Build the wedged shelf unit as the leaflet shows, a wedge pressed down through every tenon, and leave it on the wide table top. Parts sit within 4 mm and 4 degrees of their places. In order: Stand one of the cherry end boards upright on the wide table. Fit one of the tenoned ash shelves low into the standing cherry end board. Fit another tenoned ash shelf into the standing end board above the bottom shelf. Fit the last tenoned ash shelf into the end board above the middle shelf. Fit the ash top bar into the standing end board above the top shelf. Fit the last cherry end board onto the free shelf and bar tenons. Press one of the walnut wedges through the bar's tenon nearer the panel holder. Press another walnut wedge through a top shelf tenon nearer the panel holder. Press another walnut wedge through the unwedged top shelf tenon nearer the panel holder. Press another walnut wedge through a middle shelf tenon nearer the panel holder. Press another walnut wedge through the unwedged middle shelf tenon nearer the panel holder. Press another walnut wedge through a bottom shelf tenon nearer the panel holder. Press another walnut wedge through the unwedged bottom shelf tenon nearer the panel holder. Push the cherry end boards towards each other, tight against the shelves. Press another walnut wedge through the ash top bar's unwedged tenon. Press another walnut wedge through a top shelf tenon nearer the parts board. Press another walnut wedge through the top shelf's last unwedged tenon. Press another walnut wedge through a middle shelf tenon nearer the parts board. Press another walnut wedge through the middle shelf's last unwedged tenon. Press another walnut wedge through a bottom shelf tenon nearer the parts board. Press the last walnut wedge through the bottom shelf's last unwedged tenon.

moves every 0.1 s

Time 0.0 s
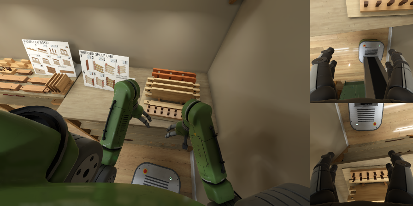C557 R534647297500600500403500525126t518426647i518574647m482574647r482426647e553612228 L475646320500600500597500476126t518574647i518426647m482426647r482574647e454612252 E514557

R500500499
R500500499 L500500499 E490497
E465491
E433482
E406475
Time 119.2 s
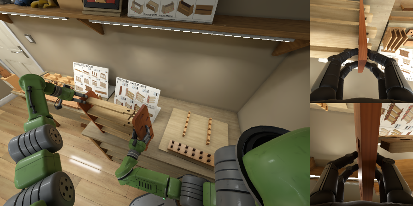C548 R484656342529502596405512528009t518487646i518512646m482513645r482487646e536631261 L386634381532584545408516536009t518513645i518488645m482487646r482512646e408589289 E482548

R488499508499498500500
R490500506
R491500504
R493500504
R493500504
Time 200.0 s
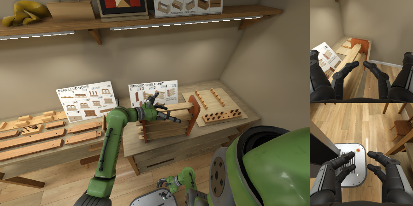C548 R511754275433571478469500595030t518477646i518523646m482523646r482477646e541643251 L517615346584531545547500412126t518601630i518399630m482487646r482513647e453620246 E482548

hold
B501498499
B502494498
B504487496
B507480494
B509473492
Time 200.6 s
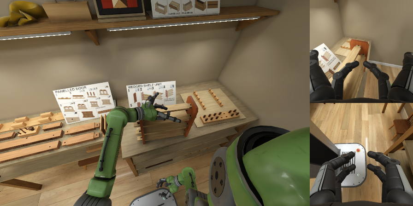C548 R512754275433571478469500595030t518477646i518523646m482523646r482477646e544643253 L517615347584530545547500412126t518601630i518399630m482487646r482513647e455620248 E482548

B511467489
B513462487
B515457486
B516452485
B517447483
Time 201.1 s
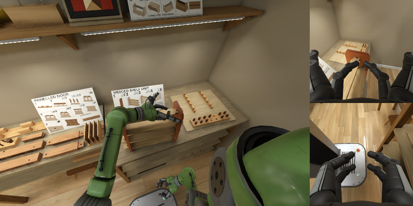C548 R511754275433571478469500595030t518477646i518523646m482523646r482477646e544643253 L517615347584531545547500412126t518601630i518399630m482487646r482513647e456620248 E482548

B518443482
B519441481
B520438480
B521437479
B521436479
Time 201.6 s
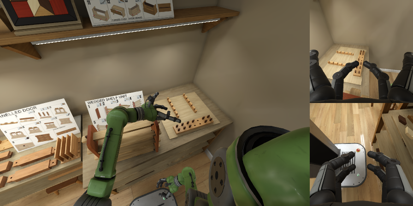C548 R511754275433571478469500595030t518477646i518523646m482523646r482477646e545643253 L517615346584531545547500412126t518601630i518399630m482487646r482513647e456620249 E482548

B521436480
B521436480
B520438480
B519440480
B519443481
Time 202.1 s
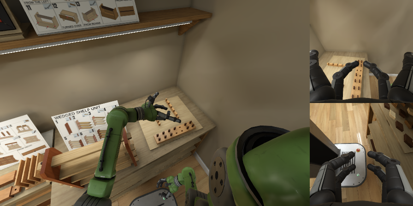C548 R511754274433571478469500595030t518477646i518523646m482523646r482477646e541643251 L517615346584531545547500412126t518601630i518399630m482487646r482513647e452620246 E482548

B518446483
B516450484
B515455486
B514460487
B512466489
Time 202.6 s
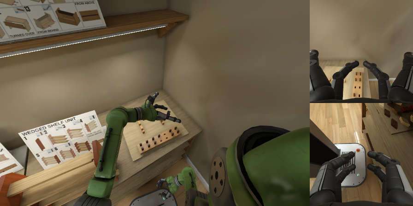C548 R510754274433571478469500595030t518477646i518523646m482523646r482477646e540643251 L517615346584531545547500412126t518601630i518399630m482487646r482513647e452620245 E482548

B509472491
B507479493
B505485495
B503492497
hold
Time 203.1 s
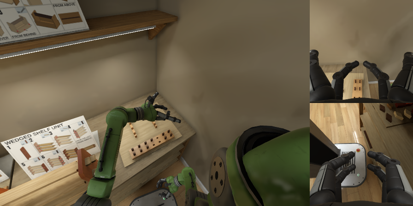C548 R510754274433571478469500595030t518477646i518523646m482523646r482477646e540643251 L516615346584531545547500412126t518601630i518399630m482487646r482513647e452620245 E482548

hold
L498508498
L500520499
L501538500
L501553501
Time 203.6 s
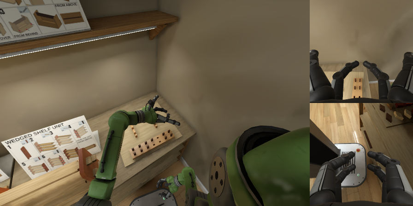C548 R511754275433571478469500595030t518477646i518523646m482523646r482477646e542643252 L517624347584531545547500412126t518601630i518399630m482487646r482513647e453623245 E482548

L500562500
L499564500
L498565499
L499565499
L499566499
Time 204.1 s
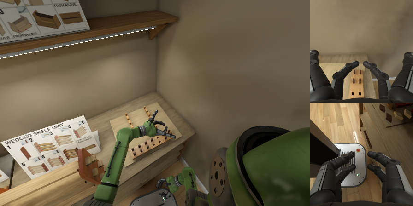C548 R511754275433571478469500595030t518477646i518523646m482523646r482477646e541643251 L517659347584531545547500412126t518601630i518399630m482487646r482513647e452632243 E482548

L500563500
L500557500
L500549499
L499540499
L499530499
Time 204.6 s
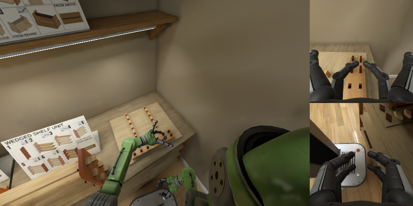C548 R511754274433571478469500595030t518477646i518523646m482523646r482477646e541643251 L517686347584531545547500412126t518601630i518399630m482487646r482513647e453638249 E482548

L500520499
L500512499
L500505499
hold
hold
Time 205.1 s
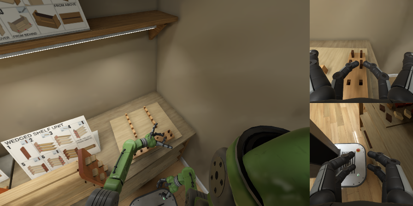C548 R511754274433571478469500595030t518477646i518523646m482523646r482477646e541643251 L516694347584531545547500412126t518601630i518399630m482487646r482513647e453639252 E482548

L503503500
L506507502
L508510503
L507510504
L505509502
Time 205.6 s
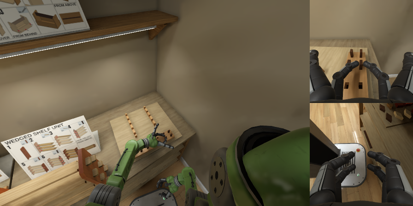C548 R511754274433571478469500595030t518477646i518523646m482523646r482477646e541643251 L519698349584531545547500412126t518601630i518399630m482487646r482513647e455639256 E482548

L503506500
hold
L500500499
hold
hold
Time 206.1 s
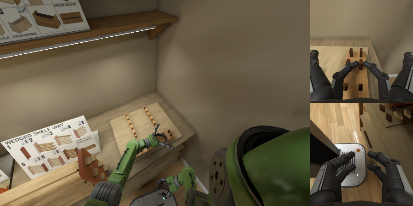C548 R511754275433571478469500595030t518477646i518523646m482523646r482477646e541643251 L520700349584531545547500412126t518601630i518399630m482487646r482513647e455639257 E482548

hold
Lm500509498r500490496
Lm500511497
Lm500511496r500490496
Lm500515493r500486494
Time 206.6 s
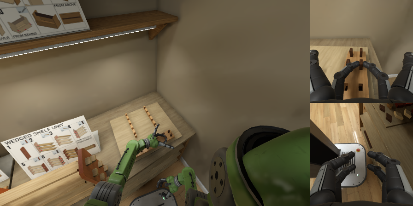C548 R511754274433571478469500595030t518477646i518523646m482523646r482477646e541643251 L520700349584531545547500412126t518601630i518399630m482489646r482510646e455639257 E482548

Lr500485493
hold
hold
hold
hold
L499495499
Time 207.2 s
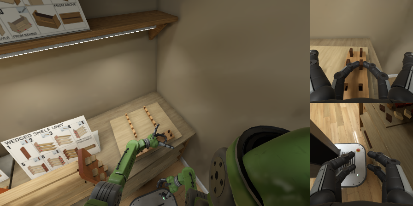C548 R511754274433571478469500595030t518477646i518523646m482523646r482477646e541643251 L520700349584531545547500412126t518601630i518399630m482490646r482510646e455639257 E482548

L499490499
L499480499
L499469499
L497455499
L495443498
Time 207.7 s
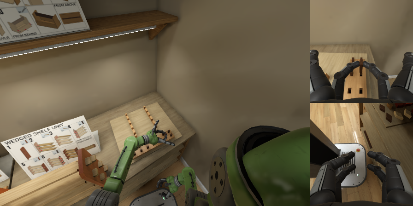C548 R511754274433571478469500595030t518477646i518523646m482523646r482477646e541643251 L519683349584531545547500412126t518601630i518399630m482490646r482510646e454638251 E482548

L493434498501500499500
L492430498
Re500501500 L492428498e497482491
Re500501500 L492428498500501498500e498481495
Re500501500 L493428498e498482499
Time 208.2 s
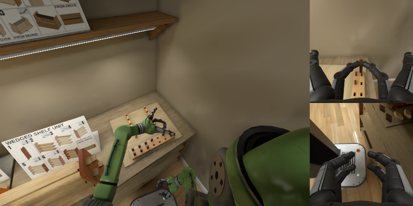C548 R511755275433571478469500595030t518477646i518523646m482523646r482477646e541644252 L515646348584530545547500412126t518601630i518399630m482490646r482510646e452630244 E482548

L492429498501501499500
L488432498501501498500
L482438496501501498500
L466451494502501497500
L451466492503501495500
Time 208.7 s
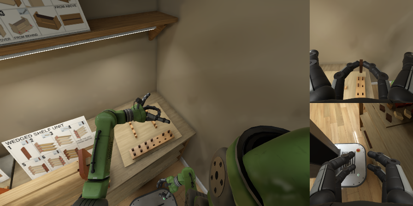C548 R511755274433571478469500595030t518477646i518523646m482523646r482477646e541644251 L505617347585527545547500412126t518601630i518399630m482490646r482510646e450622245 E482548

L439478490503501494500
L432484488503501493500
L430485488504501493500
L430487489504501493500
L430487489503501493500
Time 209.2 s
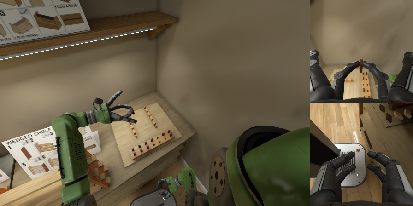C548 R511755275433571478469500595030t518477646i518523646m482523646r482477646e541644251 L466606341588512545546500411126t518601630i518399630m482490646r482510646e443621245 E482548

L430486489503502493500
L432486489504502494500
L437487490504501494500
L452490492502500495500
L469494494501500497500
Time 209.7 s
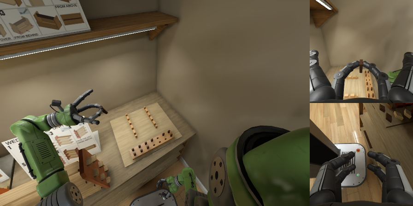C548 R511755274433571478469500595030t518477646i518523646m482523646r482477646e542644251 L435599335590501544544500410126t518601630i518399630m482490646r482510646e430617251 E482548

L486497497
hold
hold
hold
L501499499
hold
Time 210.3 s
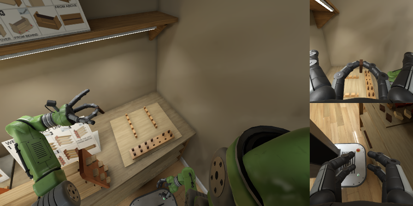C548 R511755275433571478469500595030t518477646i518523646m482523646r482477646e542644251 L433599335590501544544500410126t518601630i518399630m482490646r482510646e427616252 E482548

B500501500
B498505500
B495513500
B492520500
L496499495501500499500 B490527500
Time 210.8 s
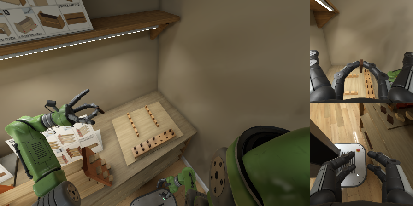C548 R510755274433570478469500595030t518477646i518523646m482523646r482477646e541644251 L433598335590501544544500410126t518601630i518399630m482490646r482510646e427616252 E482548

B488533500
B486539500
B484544500
B482549500
B480553500
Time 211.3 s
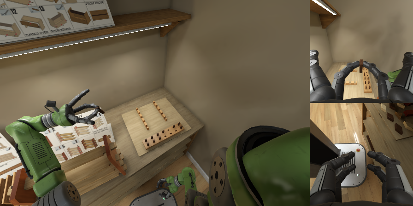C548 R511755274433571478469500595030t518477646i518523646m482523646r482477646e541644251 L433598335590500544544500410126t518601630i518399630m482490646r482510646e427616251 E482548

B479556500
B478559500
B477562500
B476564500
B477564500
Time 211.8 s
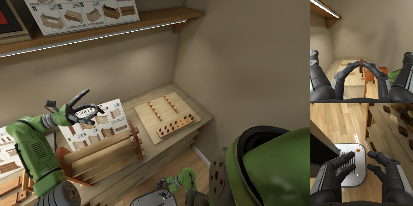C548 R511755274433571478469500595030t518477646i518523646m482523646r482477646e544644253 L433598335590500544544500410126t518601630i518399630m482490646r482510646e430616254 E482548

B477564500
B477564500
B477562500
B478559500
L502499499 B479556500
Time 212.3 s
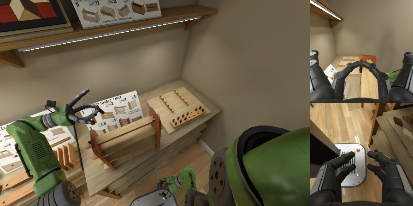C548 R512755275433571478469500595030t518477646i518523646m482523646r482477646e545644254 L433599335590500544544500410126t518601630i518399630m482490646r482510646e431616254 E482548

B480553500
B481549500
B483545500
B486539500
B488533500
